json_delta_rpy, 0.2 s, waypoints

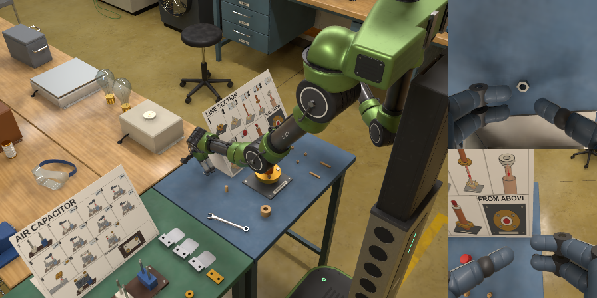R 472 -318 1082, 64 6 -77, 9 -100 0, 16, tips 0 -17 129, 12 16 131, -12 15 130. L 639 131 900, -13 -18 -98, 95 -29 -7, 23, tips 0 21 129, 12 -19 131, -12 -20 130. Base. Camera -354 1051 2200, 52 -54 -66, -74 -67 -4

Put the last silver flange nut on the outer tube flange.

{"right": {"position": {"x": 0.1, "y": 0.0, "z": 0.0}, "thumb": {"thumb_x": 0.0, "thumb_y": -0.1, "thumb_z": -0.1}, "index": {"index_x": 0.0, "index_y": 0.5, "index_z": 0.8}, "middle": {"middle_x": 0.0, "middle_y": -0.4, "middle_z": 0.5}}, "left": {"position": {"x": 0.7, "y": 0.4, "z": -2.0}, "rotation": {"roll": 0.4, "pitch": -0.2, "yaw": 3.5}, "thumb": {"thumb_x": 0.0, "thumb_y": 0.1, "thumb_z": 0.0}, "index": {"index_x": 0.0, "index_y": 0.2, "index_z": -0.6}, "middle": {"middle_x": 0.0, "middle_y": -0.1, "middle_z": -0.1}}, "base": {"forward": -0.1, "left": 0.0, "turn_left": 0.0}}
